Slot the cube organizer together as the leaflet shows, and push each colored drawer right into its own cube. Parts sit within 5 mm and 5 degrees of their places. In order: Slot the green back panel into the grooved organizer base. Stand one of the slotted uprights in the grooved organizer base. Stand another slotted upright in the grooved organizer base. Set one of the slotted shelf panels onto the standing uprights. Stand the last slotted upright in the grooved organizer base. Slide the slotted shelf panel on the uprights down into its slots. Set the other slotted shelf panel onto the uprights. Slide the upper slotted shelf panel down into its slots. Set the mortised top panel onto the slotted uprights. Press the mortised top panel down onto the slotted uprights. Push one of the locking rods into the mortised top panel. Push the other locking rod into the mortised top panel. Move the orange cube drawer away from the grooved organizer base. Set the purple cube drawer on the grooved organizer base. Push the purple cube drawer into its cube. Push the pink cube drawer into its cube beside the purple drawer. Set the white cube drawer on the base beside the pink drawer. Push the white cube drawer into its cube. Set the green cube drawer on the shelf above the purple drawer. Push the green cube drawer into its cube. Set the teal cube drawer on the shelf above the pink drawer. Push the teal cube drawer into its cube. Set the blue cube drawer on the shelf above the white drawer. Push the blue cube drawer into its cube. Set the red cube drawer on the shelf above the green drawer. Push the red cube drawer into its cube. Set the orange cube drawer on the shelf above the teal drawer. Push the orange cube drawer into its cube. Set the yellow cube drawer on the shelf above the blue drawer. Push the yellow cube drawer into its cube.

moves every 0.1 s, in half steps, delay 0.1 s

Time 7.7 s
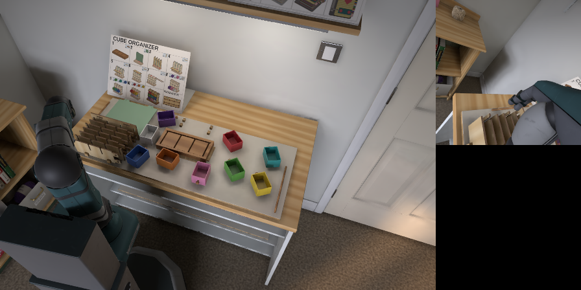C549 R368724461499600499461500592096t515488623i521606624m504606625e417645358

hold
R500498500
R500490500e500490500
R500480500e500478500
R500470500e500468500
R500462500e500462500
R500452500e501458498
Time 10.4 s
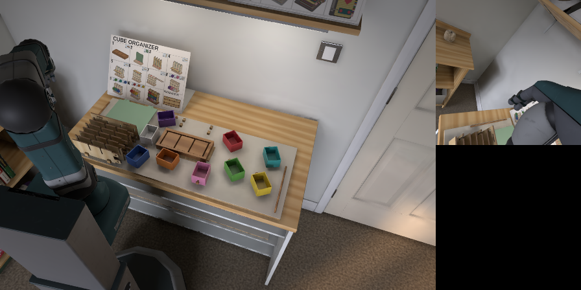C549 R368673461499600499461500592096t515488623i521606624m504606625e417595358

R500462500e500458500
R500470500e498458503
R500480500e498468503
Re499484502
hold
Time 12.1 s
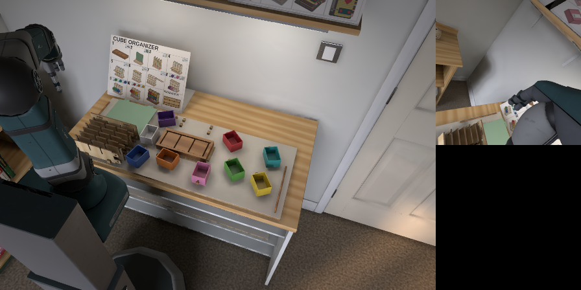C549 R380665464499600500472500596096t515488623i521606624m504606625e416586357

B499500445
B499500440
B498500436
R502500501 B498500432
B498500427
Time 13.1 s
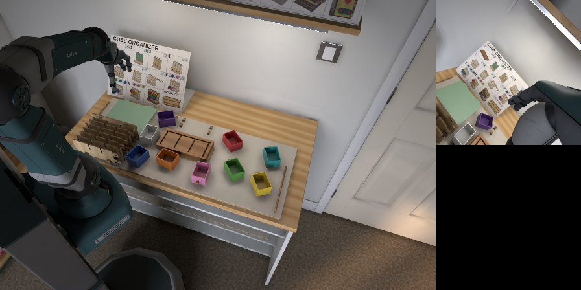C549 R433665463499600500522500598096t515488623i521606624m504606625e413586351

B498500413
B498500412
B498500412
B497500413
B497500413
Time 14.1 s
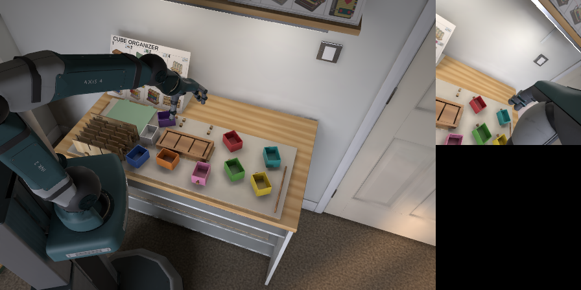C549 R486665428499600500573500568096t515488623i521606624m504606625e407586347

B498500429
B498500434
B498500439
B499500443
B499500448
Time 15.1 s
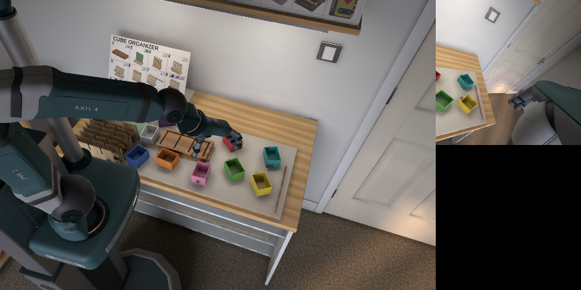C549 R507665387500600501595500532096t515488623i521606624m504606625e401586347

B499500486
R499500502 B500500493
B497500497
B488500500
B476500500
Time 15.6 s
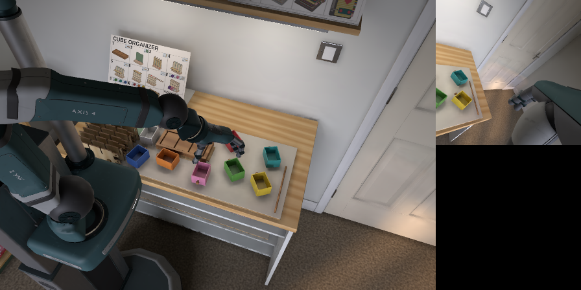C549 R507666384499600501596500528096t515488623i521606624m504606625e399586348

B463500500
B452500500
R497498500 B444500500
B438500499
B435500499
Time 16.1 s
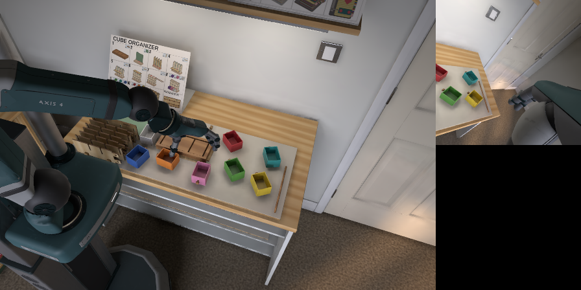C549 R485665391499600501596500528096t515488623i521606624m504606625e374586355

B434500500
B437500500
B443500500
B451500500
B461500500
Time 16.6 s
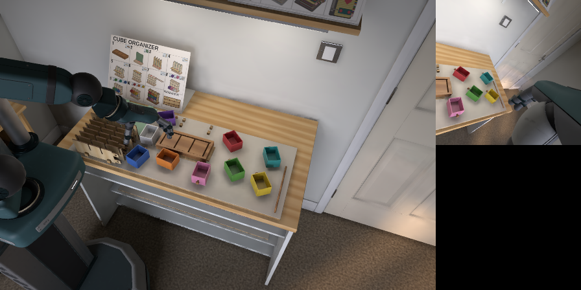C549 R453665402500600501596500528096t515488623i521606624m504606625e344586365

B473500500
B486500500
hold
hold
hold
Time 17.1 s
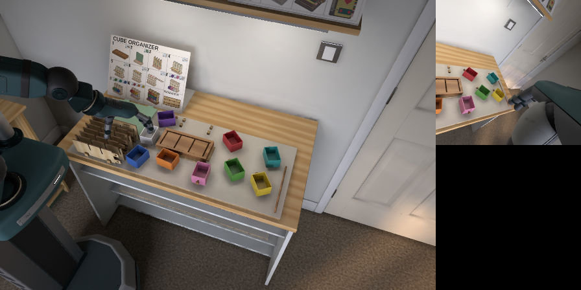C549 R445665404500600501596500528096t515488623i521606624m504606625e337586367

hold
hold
hold
hold
hold
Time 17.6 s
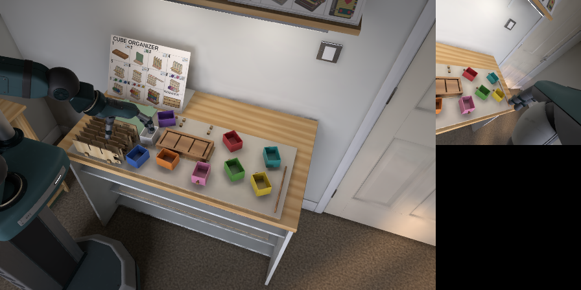C549 R445665404500600501596500528096t515488623i521606624m504606625e337586367

R498504506500498500500t500501500i500499500m500499500
R491524534499490502500t500512501i500488501m500488500
R485544565499480502500t500511501i500487501
R481556584498476503500t500514501i500487501m500488500
R477560591499474504500t500513500i500488500m500488500
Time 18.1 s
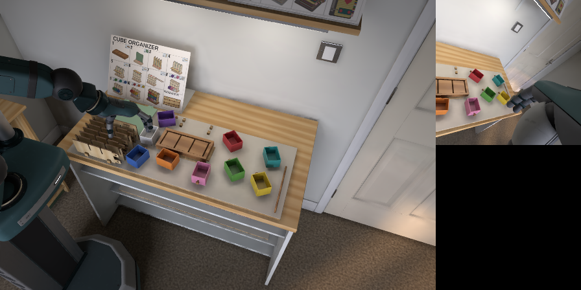C549 R443671413499600500593501537081t515498624i521594625m504596625e344585368

R475562594499474504500t500513500i500489500m500488500
R475560594500474503500t500512500i500490500m500488500
R474560596500476503500t500503500i500499500m500499500
R472560595500476503500t501512499i500493499m500497499
R472560595498476503500t500503500i500496500m500495500
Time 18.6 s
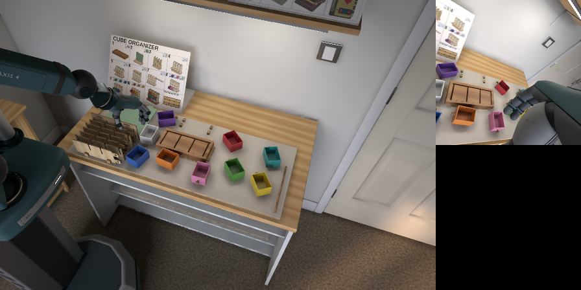C549 R437687436495600497582505557054t515513624i521581626m504583625e360585377

R474560596498478503500i500496500m500495500
R475562594500480503500t499499500m500499500
R472562595500480503500t500511498i500493499m500498499
R472560595499480502500t500499500i500499500m500498500
R472560595499482502500t500498500i500501500
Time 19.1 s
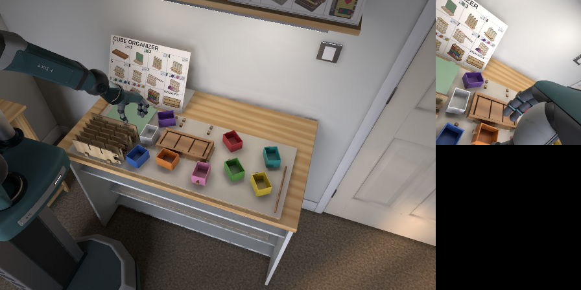C549 R432703459494600493569509572039t515522624i521574625m504578625e374590394

R473560593499482502500t500494501
R473560593499484502500
R473560593499484502500
R473560593499484502500
R473560593499486502500
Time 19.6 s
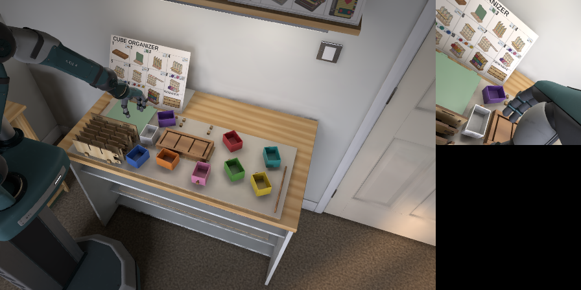C549 R427717480493599490558512581045t515517624i521576625m504577625e381598410

R474560592499486502500
R474560592499488502500
R474560592499488502500
R474560592499488502500
R473560590499488502500
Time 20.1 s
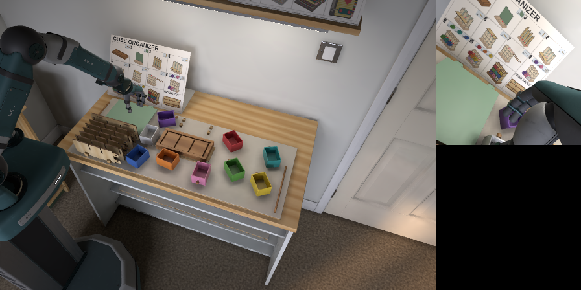C549 R420735506492599486546516587045t515517624i521577625m504577625e385618433

R474560592499490502500
R476562590499490502500
R476562590499490502500
R476560590499490502500
R476560590499490502500
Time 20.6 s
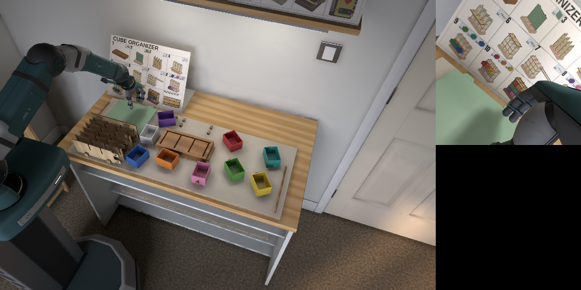C549 R415749527492598482538519590045t515517624i521577625m504577625e385637445

R478556584500492500500
R487536553500496500500
R494512521
hold
hold
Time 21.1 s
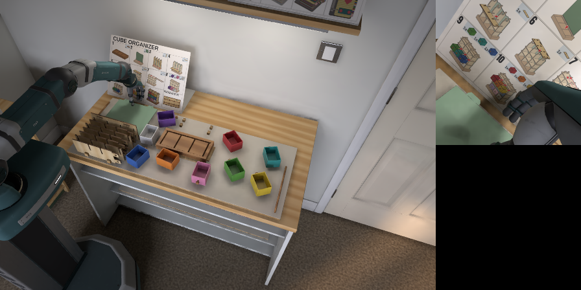C549 R411760543492598480533522592045t515517624i521577625m504577625e383662452

R498516496501498498500
R496530492
R497532490
R498522493
R498514493
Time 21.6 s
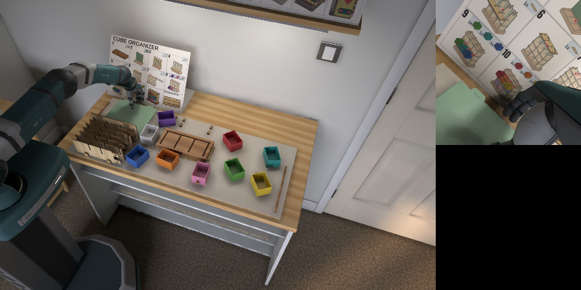C549 R411765542493598480533521592045t515517624i521577625m504577625e382663453

R496506489
R496496489
R497490490
R498478493
R498466493497500500500
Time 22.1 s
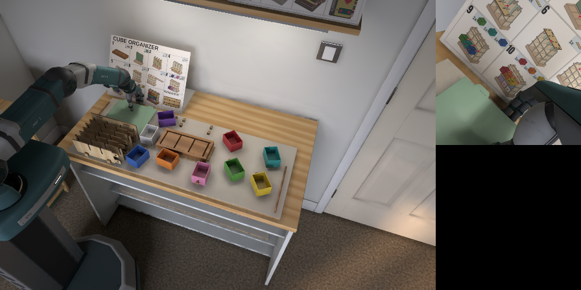C549 R410765540493598481533521592047t515517624i521579626m504579626e382659452

R497450490496500502500i500497500
R495438486493500502500
R493432479492500504500i500496500m500496499
R491430473492500504500i500495499m500495499
R489432466493500502500i500494499m500494499
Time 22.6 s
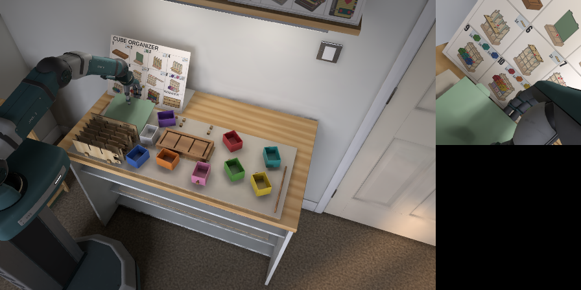C549 R409750538492597477532524591049t515517624i521580626m504580626e381646450

R487434462493500502500i500494499
R484438455496500502500m500495500
R484442449
R480448444500500500500
R478454440500500500500i500497500
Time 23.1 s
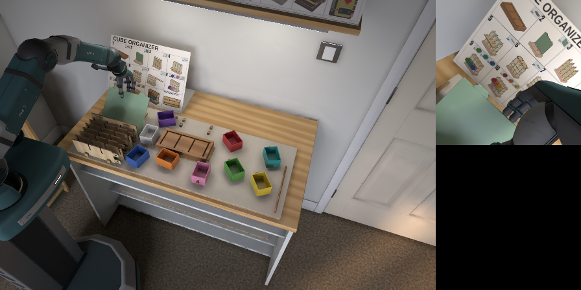C549 R405733527492597476532526591044t515517624i521576625m504576625e378625441

R477460434503500500500m500498500
R477466432504500498500
R476472430507500498500i499499501m501500500
R476474430511500496500i500502501m500502500
R476480430512500497500i500503500m500503500
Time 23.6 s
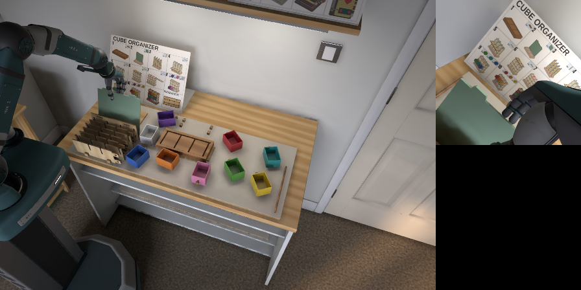C549 R399724511494598482533519592042t515517624i521574625m504574625e373608427

R477486434512500497500
R481492442511500496500
R482498451510500497500
R485500461507500498500
R489502466506500499500
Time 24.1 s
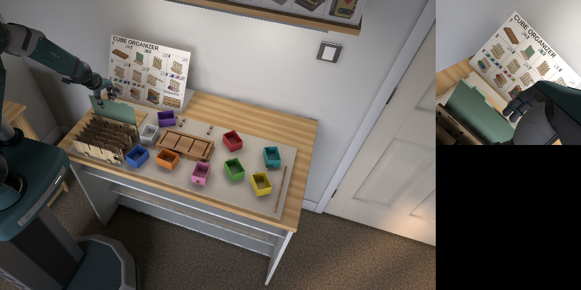C549 R394721496498600493534508594045t515517624i521577625m504577625e370599417

R489502469504500498500
R489502471504500498500
R493502482
hold
R500500500500500500500
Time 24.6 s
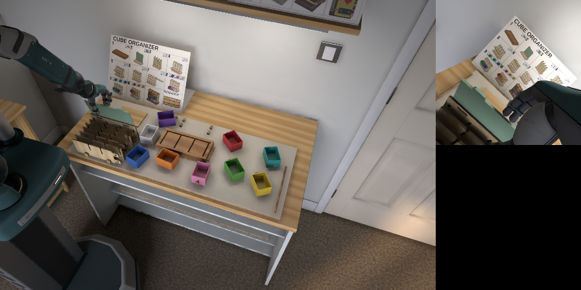C549 R392722489499600496534504594045t515517624i521577625m504577625e369597414

hold
R502500501503500500500t500506500i500495500m500495500
R507500513510500497500i500490500
R512502524514500495500i500495500m500495500
R510508523512500497500t500505500i500496500m500495500
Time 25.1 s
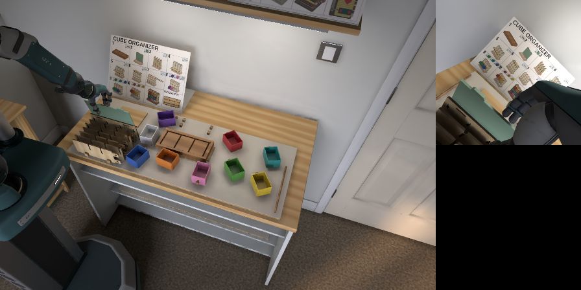C549 R393722491500600501534499594035t515521625i521570625m504573625e369598415

R506518515507500498500t500504500i500498500m500495500
R503524510t500506499i500495500m500499500
R502524507t500502500i500498500m500498500
R500514503t500507498i500496499m500498499
R500504500t500499500i500501500m500499500
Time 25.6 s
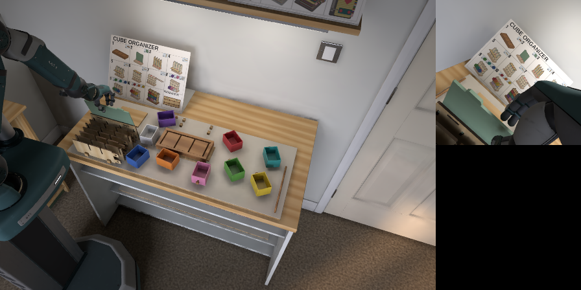C549 R394726495502600505534495594026t515527624i521566625m504569625e371601420

hold
R500500500
Rt500503500i500496500m500496500
Rt500504500i500496500
Ri500496500m500495500
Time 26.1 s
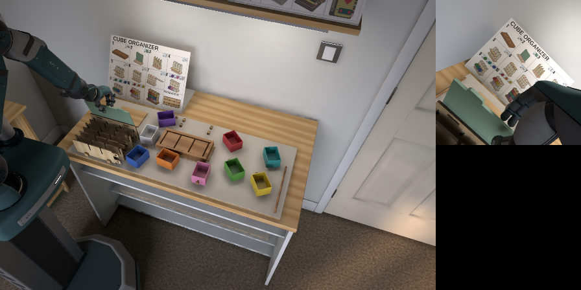C549 R394727495502600505534495594025t515527624i521566625m504567625e371601420

Rt500503500i500496500m500496500
Rt500503500i500496500m500496500
Ri500496500m500495500
Rt500503500i500495500m500495500
Rt500503500i500495500m500495500
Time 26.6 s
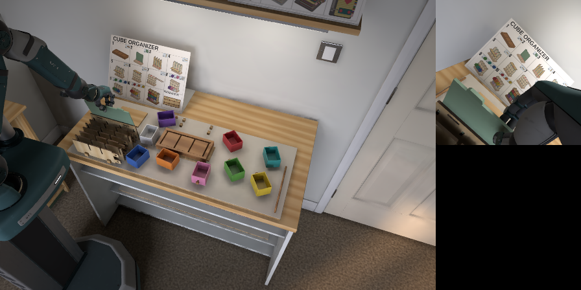C549 R394727495502600505534495594011t516533624i521559625m504559625e371601420

Rt499503500i500495500m500495500
Rt499498500i500495500m500495500
Ri500495500m500495500
Rt500503499i500498499m500500499
Rt501510497i499496497m500499498
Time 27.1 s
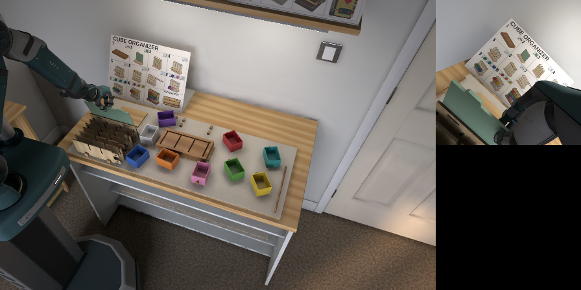C549 R394727495502600505534495594005t515533624i521553626m504553626e371601420

Rt502515496i499493496m500498498
hold
Rt501511497
Ri500491497m500496498
Rt501511497
Rm500495498
R500498500
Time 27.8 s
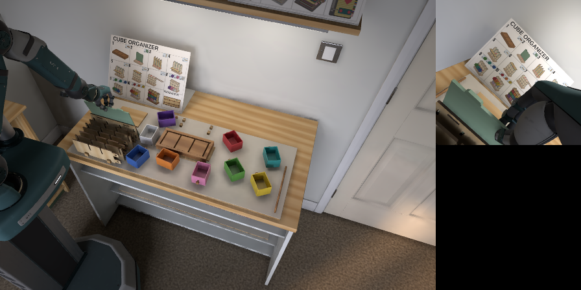C549 R394727495502600505534495594001t515536624i522552625m504552624e371601420

R503484510
R507468523499500502500t501513495m501497498
R515456542496500502500
R522450560493500502500
R527446576490500503500
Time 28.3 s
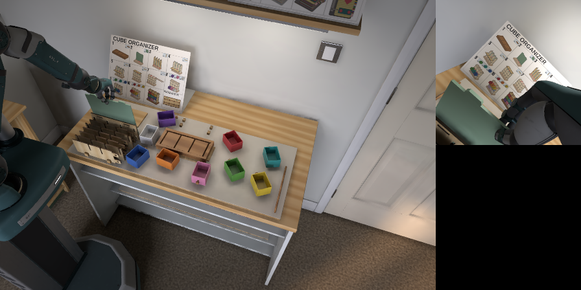C549 R397720502501600503534497594000t515537624i522552625m505553625e371600419

R527448579489500504500
R518466552493500502500t501511496m500494497
hold
hold
hold
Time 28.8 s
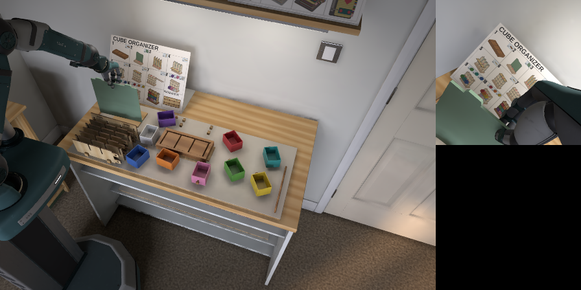C549 R401712514499600497534503594000t515537623i522552625m505553624e372603423

R487488510506502502500
R475478519510504503500
R479482514509502502500
hold
hold
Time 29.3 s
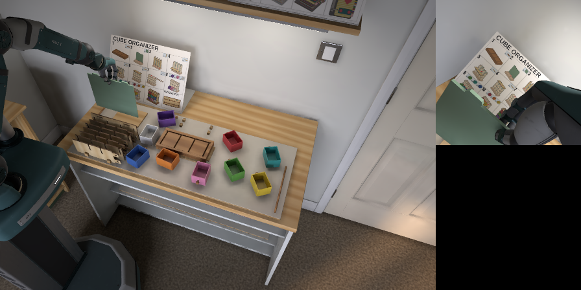C549 R398709517498600502535499594000t515537623i522552625m505553624e370602422

hold
hold
B506500500
B516500499
B528500498
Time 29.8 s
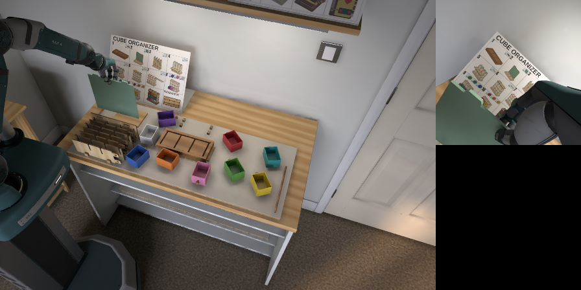C549 R399709517498600502535499594000t515537623i522552625m505553624e371602422

B539500497
B549500497
B556500497
B562500496
B566500496
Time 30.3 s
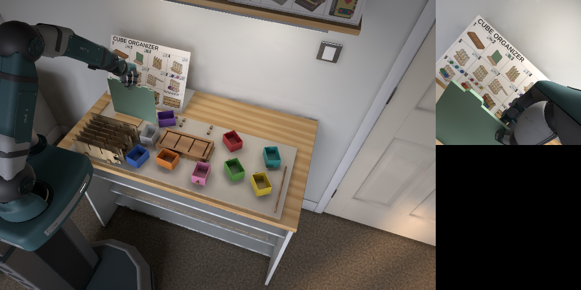C549 R427709507498600502536499593000t515537623i522552625m505553624e398602412

B569500496
B568500495
B565500495
B560500496
B554500496
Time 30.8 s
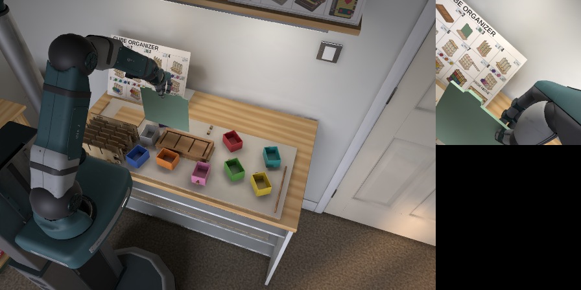C549 R462709495498600502538499593000t515537623i522552625m505553624e432602401

B546500497
B536500498
B525500499
B513500499
hold
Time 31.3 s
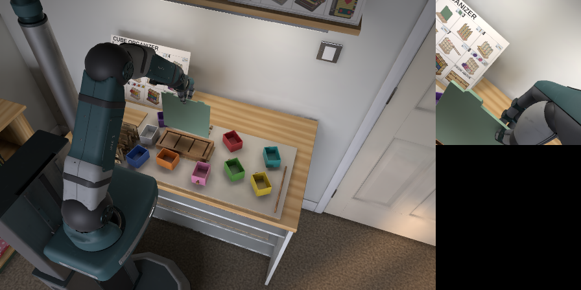C549 R479709489498600502538499592000t515537623i522552625m505553624e448602395

hold
hold
hold
R501502498
R503522500
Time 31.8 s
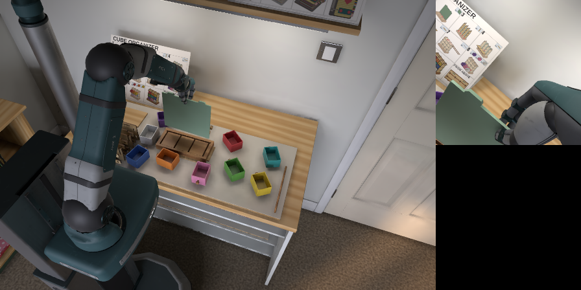C549 R479709489498600502538499592000t515537623i522552625m505553624e448602395

R506542499
R507534498
hold
R500498497500500500500
hold
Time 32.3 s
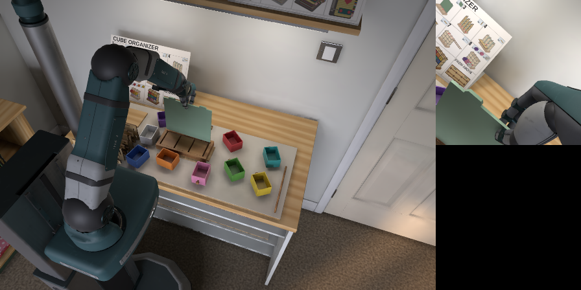C549 R479715488498600502539499592000t515537623i522552625m505553624e449605397

B501500499
B507500499
B515500500
B518500500
B511500500
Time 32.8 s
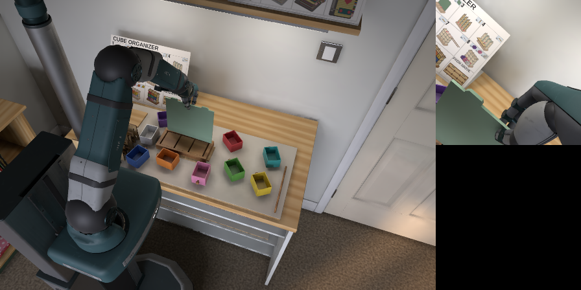C549 R483715487498600502538499592000t515537623i522552625m505553624e452605396

hold
hold
hold
hold
hold
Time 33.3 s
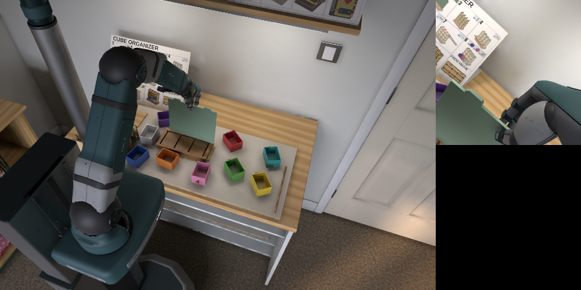C549 R485715487498600502539499592000t515537623i522552625m505553624e455605395

hold
R488500503
R479502507502498501500
R474504508503498502500
R474504508
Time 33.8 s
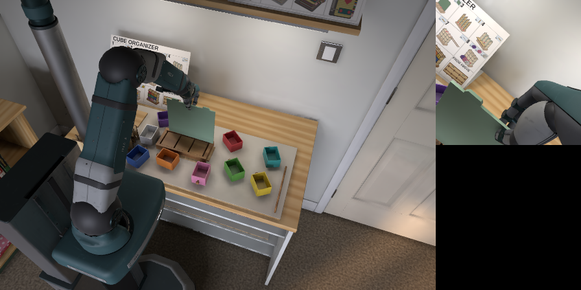C549 R482716488497600503538499593000t515537623i522552625m505553624e454605396

R484502505
hold
hold
hold
hold
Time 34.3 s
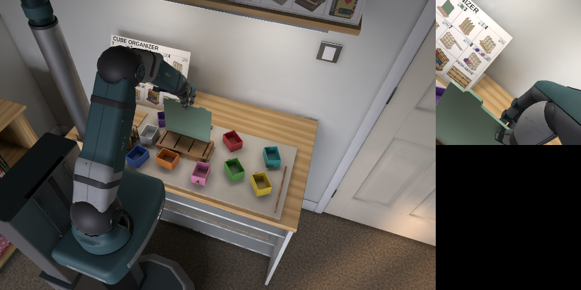C549 R479716489496600503537498593000t515537623i522552625m505553624e453605397

R500500503
R502502504
R502504504501500498500t502512496
R502506501
R500508500
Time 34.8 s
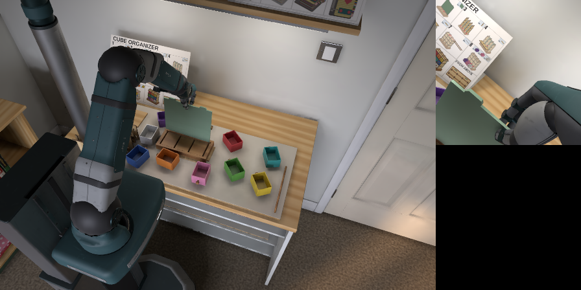C549 R480717489497600504537497593000t515537623i522552625m505553624e453606397

R501506498
R503504500
R504502498
R505504496
R504504498
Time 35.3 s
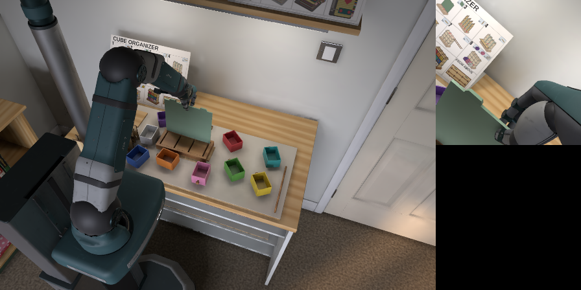C549 R480719489497600504537497593000t515537623i522552625m505553624e454607398

R503506500
R501508498
R501510498
R501510498
R500510500
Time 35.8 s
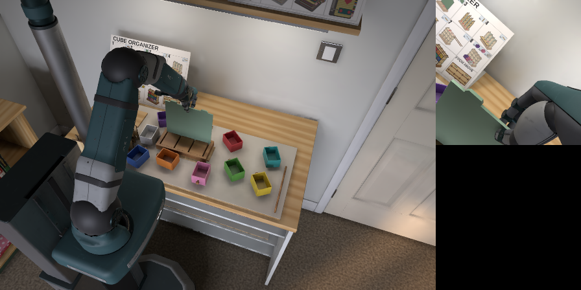C549 R481721489497600504537497593000t515537623i522552625m505553624e454608399

R500510500
R500510500
R497508500
R494506501
R492506501
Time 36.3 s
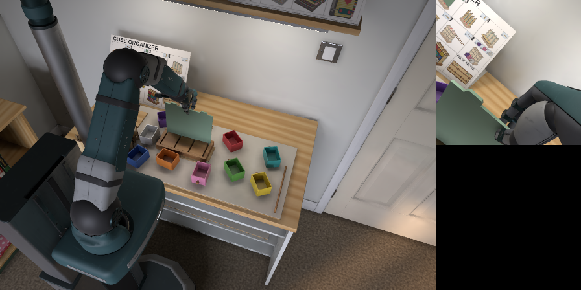C549 R480724489497600504537497593000t515537623i522552625m505553624e454609401

R490506503
R492504501500500500500
hold
hold
hold
Rt501506498i499496498m500497498
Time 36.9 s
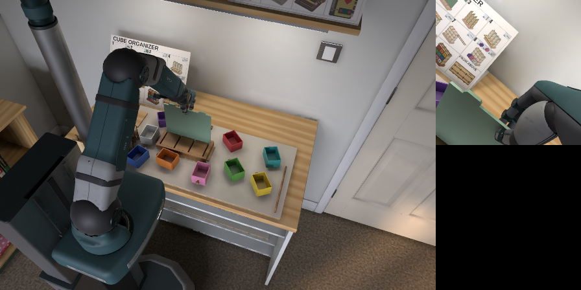C549 R479725490497600504537497593001t515536624i522552625m504553624e454609401

R500500500t499500500i500499500m500499500
Rt500498500i500502500m500502500
Rt500496500i500504500m500505500
Rt500494500i501513501m500509500
Rt500493500i500510500m500509501
R500500500500500500500t500498501m500506501
Ri499501500
